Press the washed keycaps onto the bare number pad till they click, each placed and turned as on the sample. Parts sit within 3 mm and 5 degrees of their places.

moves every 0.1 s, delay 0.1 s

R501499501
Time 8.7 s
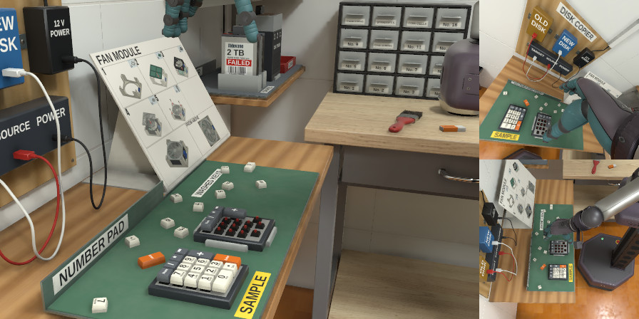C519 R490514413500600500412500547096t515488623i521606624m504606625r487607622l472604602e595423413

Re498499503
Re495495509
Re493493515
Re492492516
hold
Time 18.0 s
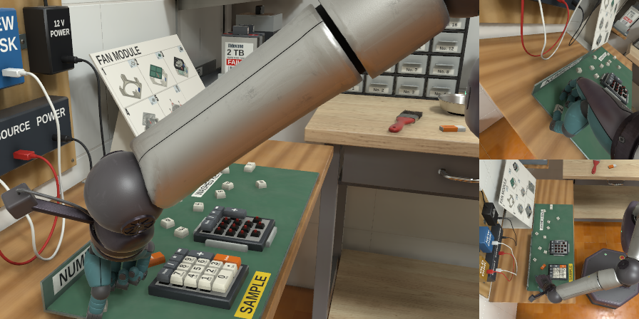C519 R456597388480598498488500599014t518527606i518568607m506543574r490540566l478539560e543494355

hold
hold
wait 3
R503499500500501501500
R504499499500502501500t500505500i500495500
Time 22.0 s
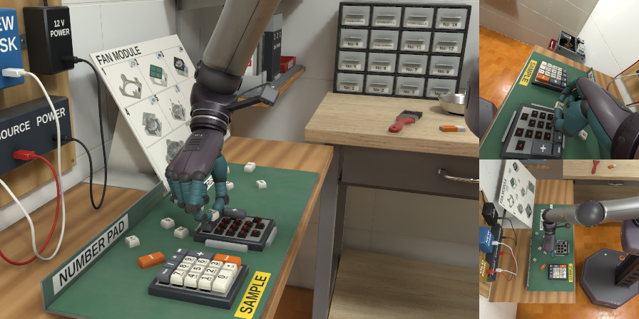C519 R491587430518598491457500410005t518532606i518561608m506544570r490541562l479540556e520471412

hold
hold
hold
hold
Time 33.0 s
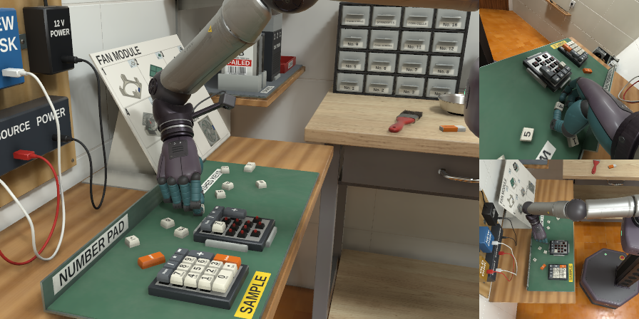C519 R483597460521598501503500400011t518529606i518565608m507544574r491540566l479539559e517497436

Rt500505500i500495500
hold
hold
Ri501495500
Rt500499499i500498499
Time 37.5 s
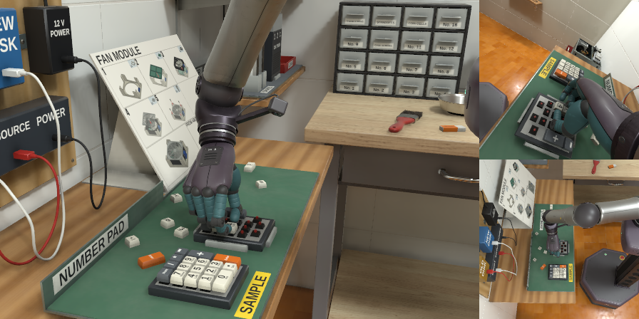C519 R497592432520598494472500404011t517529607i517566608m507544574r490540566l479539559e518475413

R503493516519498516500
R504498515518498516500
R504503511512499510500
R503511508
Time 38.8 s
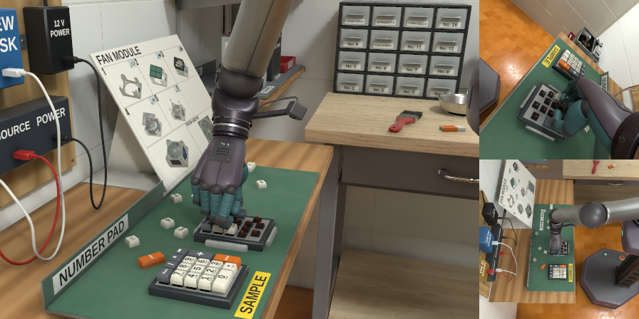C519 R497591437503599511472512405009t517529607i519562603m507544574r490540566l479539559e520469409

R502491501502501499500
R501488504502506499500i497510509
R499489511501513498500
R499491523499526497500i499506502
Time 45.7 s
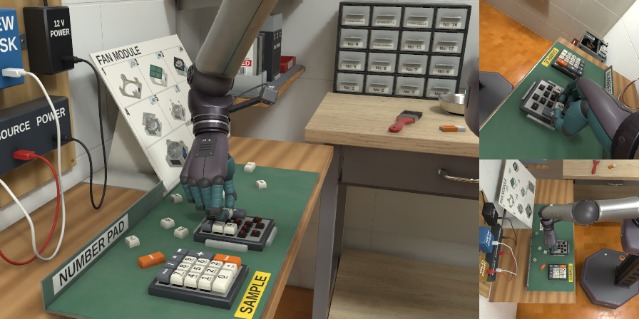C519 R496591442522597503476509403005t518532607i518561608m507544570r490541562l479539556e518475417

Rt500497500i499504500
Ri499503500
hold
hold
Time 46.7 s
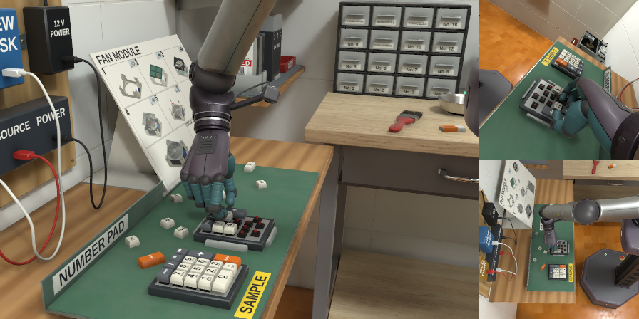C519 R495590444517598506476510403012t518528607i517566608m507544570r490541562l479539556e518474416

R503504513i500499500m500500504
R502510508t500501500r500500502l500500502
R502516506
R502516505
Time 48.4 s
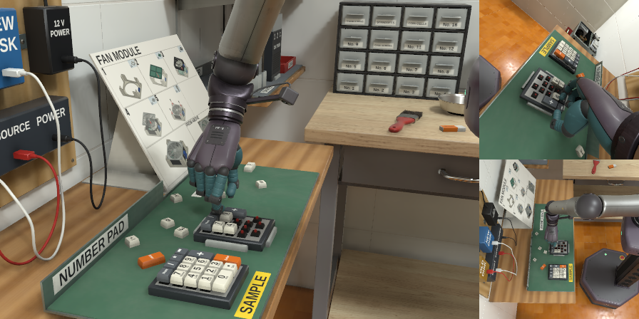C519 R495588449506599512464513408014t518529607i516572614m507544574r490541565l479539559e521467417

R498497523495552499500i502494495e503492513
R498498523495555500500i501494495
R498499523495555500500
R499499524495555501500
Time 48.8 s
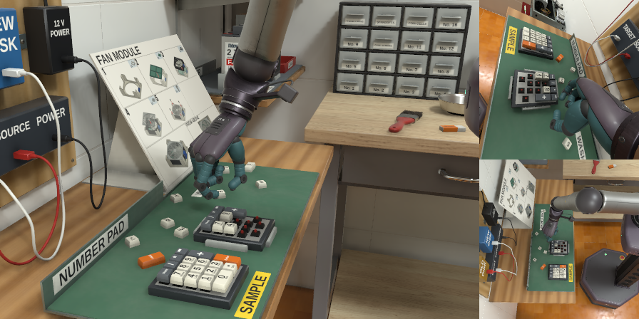C519 R494587455511599502422510439012t518529607i517567609m507544574r490541565l479539559e522464422

R499499524495555502500
R499500524496555503500e503493501
R500500523496554503500e502495496
R500500523497554504500e501496490
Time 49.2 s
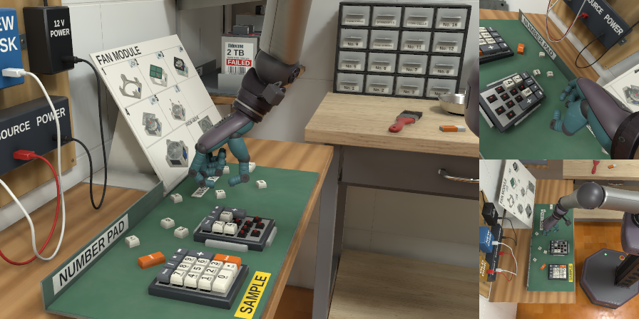C519 R493587462508599490400507494011t518529607i517566608m507544574r490541565l479539559e523461424

R500499522497554504500e500499484
R500499522498555505500
R501500522498555505500
R501505521499554505500
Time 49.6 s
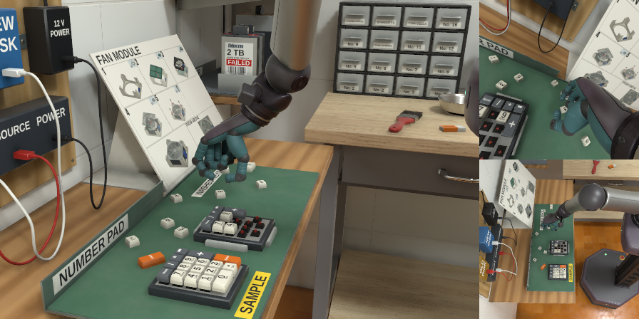C519 R492587469496599485414504551011t518529607i517566608m507544574r490541565l479539559e523460421

R501512519500552505500
R500520515501543504500
R500525511501532503500
R500525507501519502500
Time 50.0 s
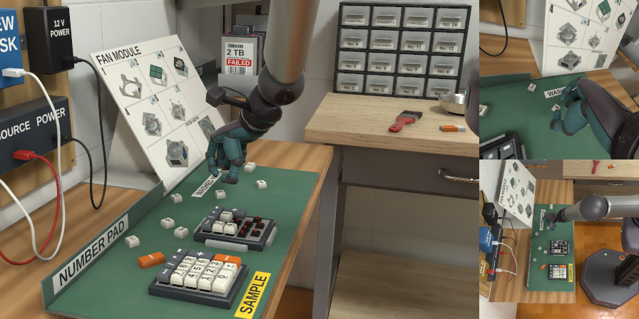C519 R491589476483598490455501589011t518529607i517566608m507544574r490541565l479539559e522465411

R500521504
R501514502
hold
hold
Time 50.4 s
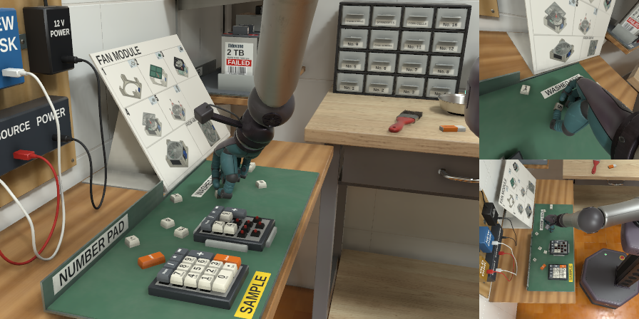C519 R491596477480598494471500596011t518529607i517566608m507544574r490541565l479539559e519474406

hold
hold
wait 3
Rt500502499i501495500
hold
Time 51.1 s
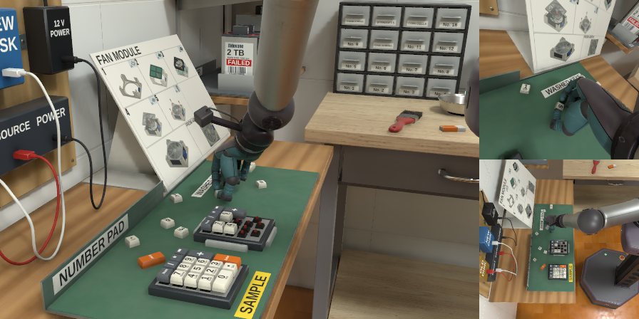C519 R491597477480598494471500596011t518529607i517566608m507544574r490541565l479539559e519475406

Rt500502500i501495500
Rt500503500i501495500
Ri500495500
Rt500501500i500499500
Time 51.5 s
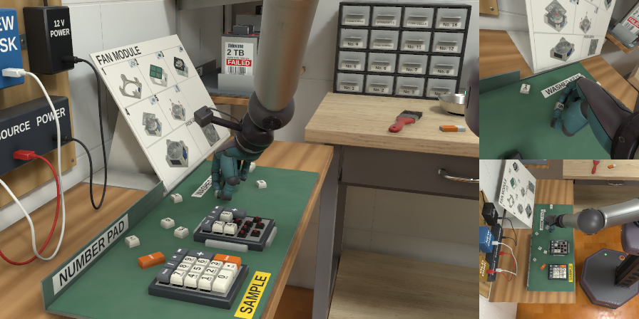C519 R491597477480598494471500596006t518531607i519560608m507544574r490541565l479539559e519475406

Rt500500499i500498499m499500499l500500499
Ri500499498m500500498r500500498l500500498
R501498500t500502499i500497499m500500497
R501495500m500500497r500500497l500500498
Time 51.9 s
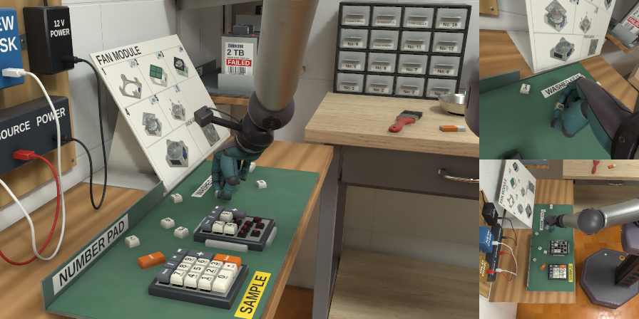C519 R491597477480598494471500596006t518531606i518560608m506544573r490541564l479539558e519475406

R501486499500497500500e503489499
R502474496500491500500e507474504
R503466490500480500500e510463512
R505466483500467500500e511461522
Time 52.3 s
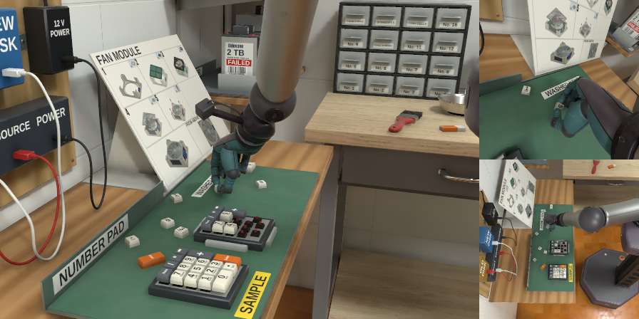C519 R491593477481598493466500594005t518531607i518560609m506544570r490541562l479539557e520472406

R506474477500456500500e510466529
R506485473499450500500e506480532
R506493471499447500500e502491532
R506497471499446500500e500499530
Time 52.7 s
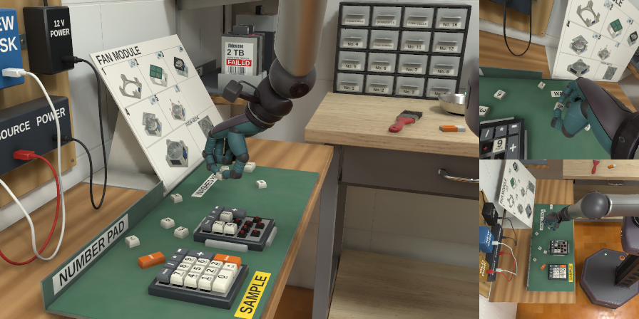C519 R492585471485598487433500574005t518531607i518560609m506544570r490541562l479539557e523461413

R506499470499446501500e498504525
R507499470499446501500i501496498m500500499l500501499e497507520
R507500470499446500500e496510515
R507500471499445500500e495512510
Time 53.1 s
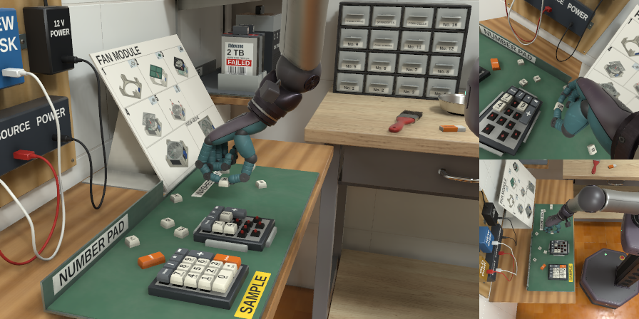C519 R494585460496598481402500518005t518531607i518560609m506544570r490541562l478540556e523461420

R506500470499445500500e495514504
R506500471499445500500e494516499
R506499470499446500500
R507500470499446499500
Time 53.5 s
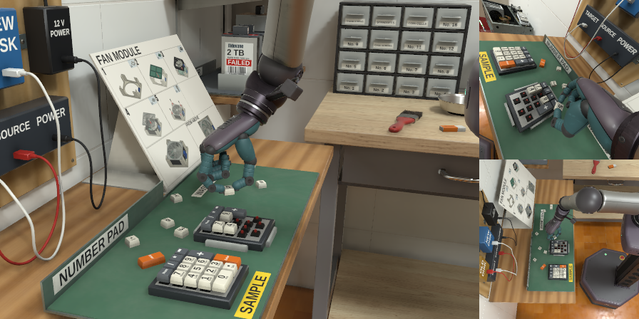C519 R495585451507598481406500466005t518531607i518560609m506544569r490541562l478540556e522464422

R507502470500446499500
R507506470500447500500
R506509473500452500500
R505511479499462500500
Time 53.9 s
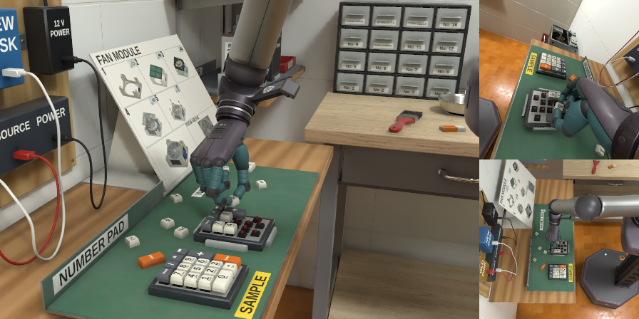C519 R498586441517598490447500415005t518531607i518560609m506544569r490541562l478540556e520469418

R504510486499474500500
hold
hold
hold
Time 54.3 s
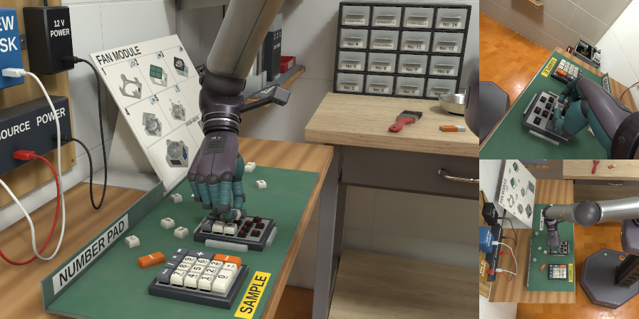C519 R499589436520598494473500404005t518531607i518560609m506544569r490541562l478540556e519474414

hold
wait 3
R501502500500499500500
R501504500
R501506500
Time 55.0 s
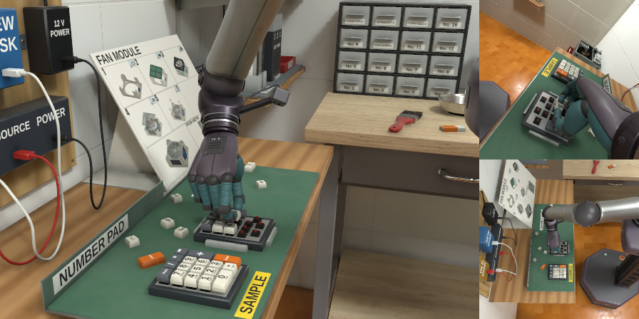C519 R499589436520598494474500403005t518531607i518560609m506544569r490541562l478540556e518474414

R501506501i500497498
Rt500501500i500499500
Rt500499500i500501500
Rt500496500i500503500
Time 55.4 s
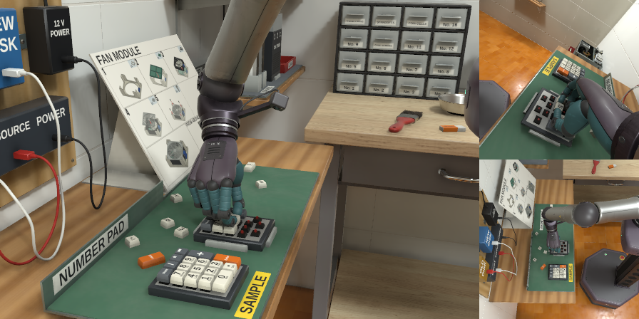C519 R499591436520598494475500403005t518531607i518560609m506544569r490541562l478540556e518476415

Rt500495500i500505500
hold
Rt500499500i500504501
Ri499503501
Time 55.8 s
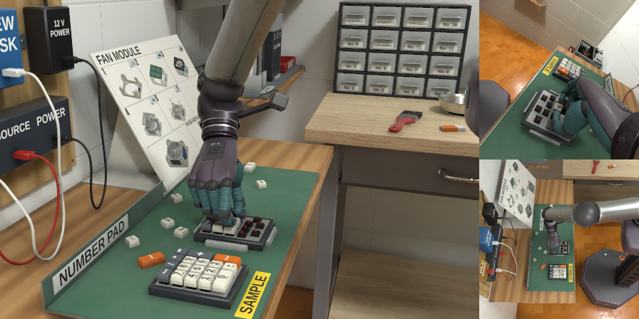C519 R499591436520598494475500403012t518527607i518563608m506544569r490541562l478540556e518476415

hold
Ri499503501
R501500500
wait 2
R501497500
R502495501502499502500
R502494509511499510500
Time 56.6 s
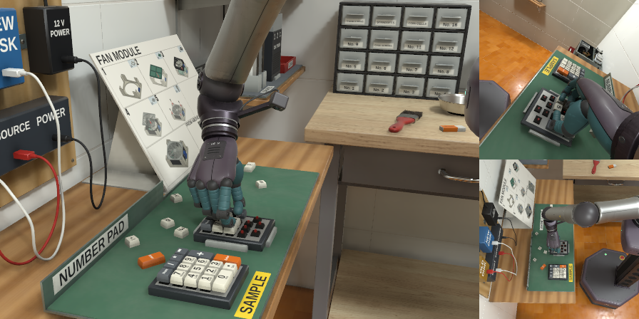C519 R499591436520598494475499403013t518527607i517566609m506544569r490541562l478540556e518476415

R503496517519498517500t500501500m500500502r500500501l500500501e508478476
R503500517518499516500i500499499m500500503r500500502l500499502
R503504512512499510500m500500504l501499503
R503511509i500499499r500500502
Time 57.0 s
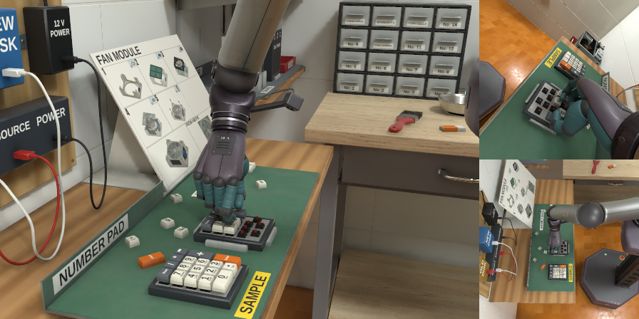C519 R498590441506599510475511404012t518528607i517566608m506544572r490541563l478540557e520471410

R503516507r500500502
R503517506l500500501
R503514504
Rt499500499i498505506
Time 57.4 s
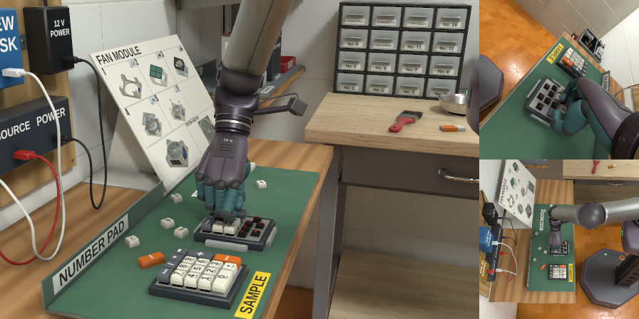C519 R498591442503599512475512404009t518528607i519562603m506543573r490541565l479539559e520471409

Ri498506508
Ri498507509
Ri498508509
Ri498508509
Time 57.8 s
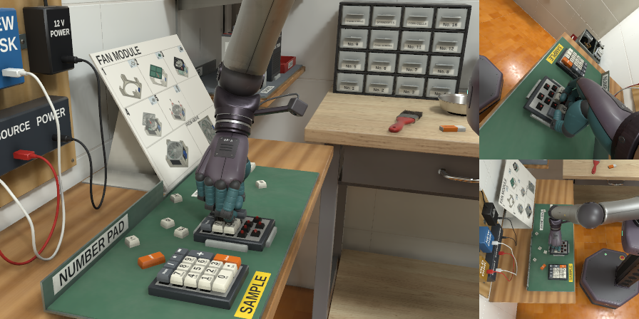C519 R498591442503599511475511404009t517528606i518562604m506544573r490541566l479539559e520471410

R503508502i497509510
R502498500i497510510
R498491499503502500500i497511510
R491489500502506501500i498511508
R477489501500512504500i498510505
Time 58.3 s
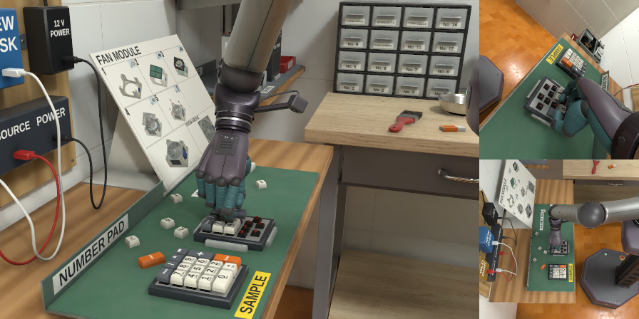C519 R498590442503599512475512404010t517528606i518563608m506544573r490541566l479539559e520470410

R462491504498521508500i499507502
R450495506497528511500i500498497
R443501508497532513500i501493494
R445510507498531513500i502493494
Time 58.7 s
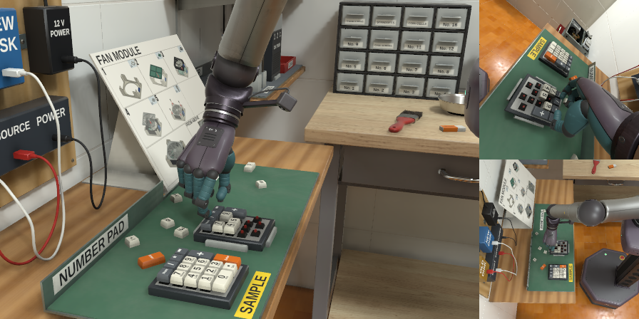C519 R488587443499599511457509410015t517528606i516573614m506544574r490541566l479539559e521468411

R455520506499526511500m500500501e494519506
R469525504499519508500
R483525503i500499500
R493520501
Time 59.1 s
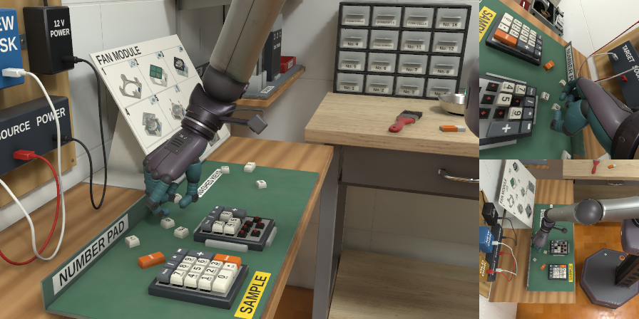C519 R472592445490599511432501427012t517528606i518566608m506544574r490541566l479539559e519472414

hold
R501506500
hold
hold
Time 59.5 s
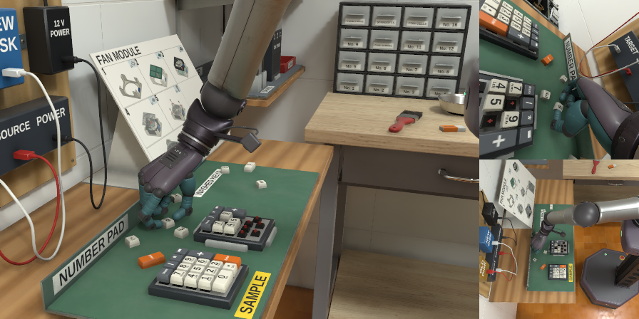C519 R470597445489599511429500430011t517528606i518566608m506544574r490541566l479539559e518476415

hold
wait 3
Rt501504501i501495500
hold
Ri500495500
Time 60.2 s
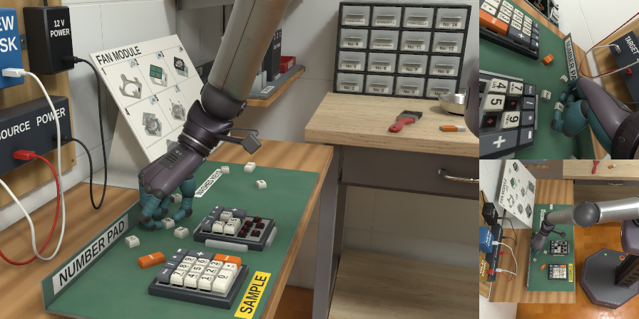C519 R470597445489599511429500430009t517530606i518564608m506544574r490541566l479539559e518476415

Rt500503500i500495500
Rt500501500i500499500
Rt500499499i500498499m500500499r500500499l500500499
R501498501t500499498m500500497r500500498l500500498
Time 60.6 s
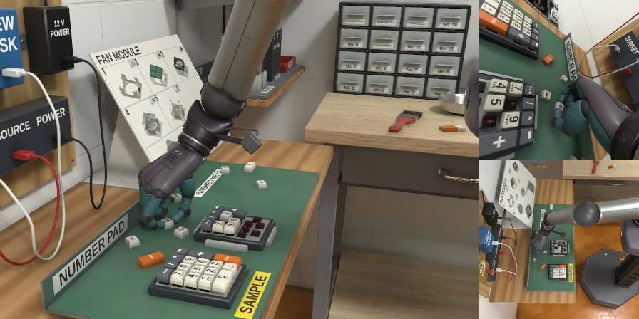C519 R470597445489599511429500430005t517532607i518561609m506544574r490541566l479539559e518476415

R501495501t500501498i500497498r500500497
R503486500500503500500t500502499i500497499m500500497l500500498
R505473500500510500500
R509466499500521500500
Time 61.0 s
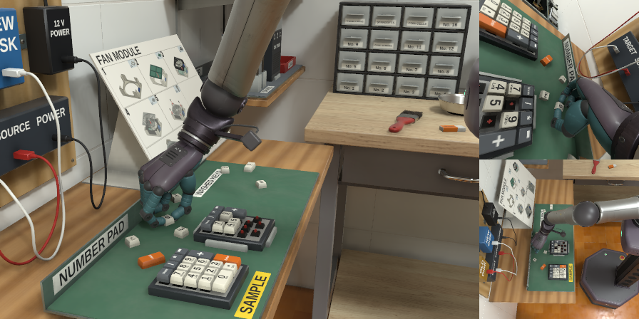C519 R470596445489599511429500430006t518531606i518560608m506544571r490541563l479539557e518475415

R514466498500534500500m500500499e516460474
R518474497500544500500e517465466
R521485497500550500500e517475459
R522493497500553500500e516485454
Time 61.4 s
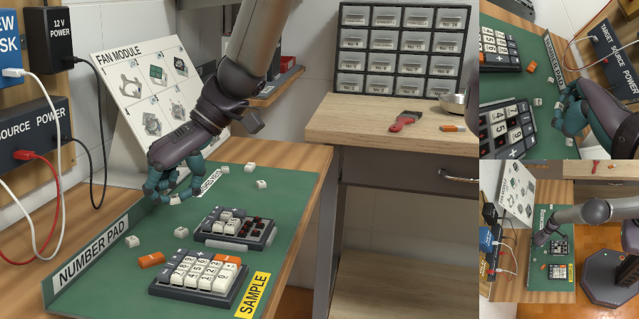C519 R474586445494599514408500461005t518532607i518560608m507544570r490540563l478539557e523463408

R523498498500554499500e516494449
R523499498501555499500e518500445
R523499498501555500500e519506443
R523499498501555500500e520511444
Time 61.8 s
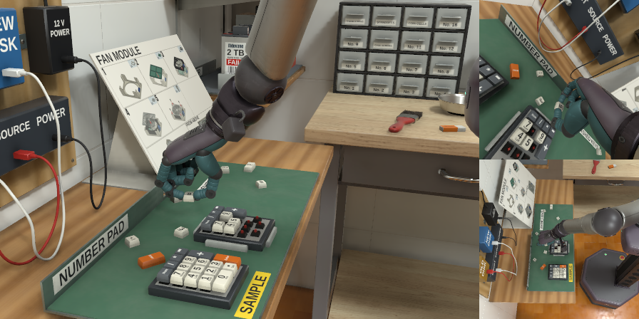C519 R481585444503599515402500518005t518532607i518560608m507544570r490540563l478539557e528459393

R523500497500555500500
R522500498500555500500
R522500497500555500500
R521499498501555500500
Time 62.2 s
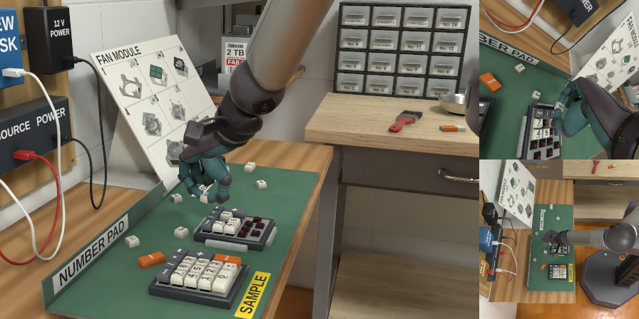C519 R488585443511599511430500571005t518532607i518560608m507544570r490540563l478539557e534463377

R522499498501554500500
R521502498501554499500e501522487
R522506498500554499500
R519509499500548499500
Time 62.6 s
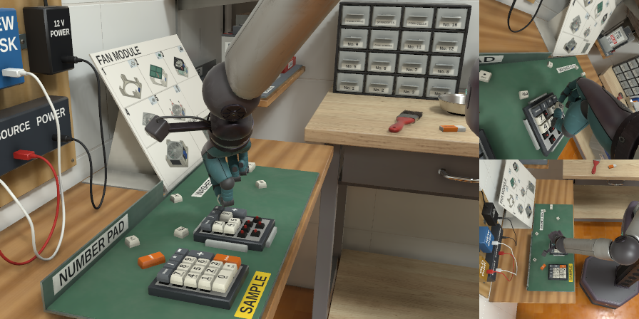C519 R494585442515599504474500597005t518532607i518560608m507544570r490540563l478539557e537469368

R516511499500538500500
R511510499500526500500
hold
hold
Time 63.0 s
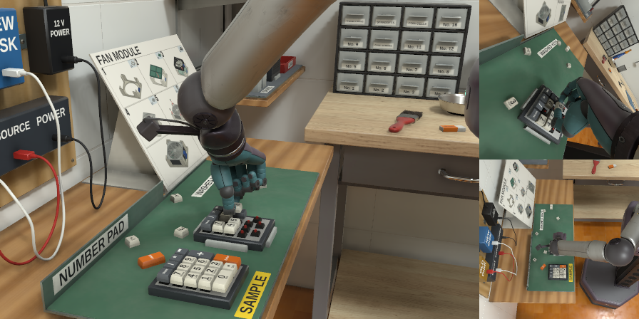C519 R499588441515599497520500598005t518532607i518560608m507544570r490540563l478539557e534475370

hold
hold
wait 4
R501502501500502500500
R501504501500503500500
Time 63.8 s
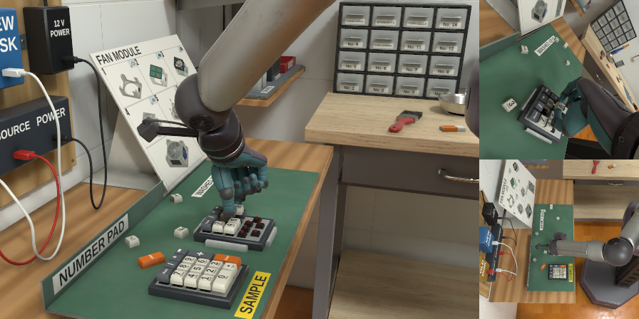C519 R500589441515599496525500597005t518532607i518560608m507544570r490540563l478539557e533476371

R502506501
R501505500t500501500r500500499
Rt500501500i500499500r500500499
Rt500499500i500501500r500500501
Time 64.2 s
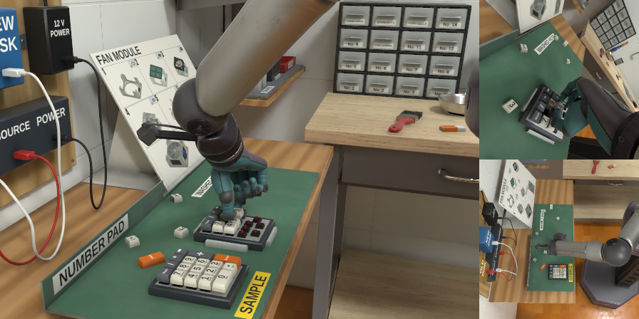C519 R500590441515599496528500596005t518532607i518560608m507544570r490540562l478539557e532477371

Rt500497500i500504500r500500501
Rt500495501i500505500
R502500501t500496500i499504500
R502500501t500499499
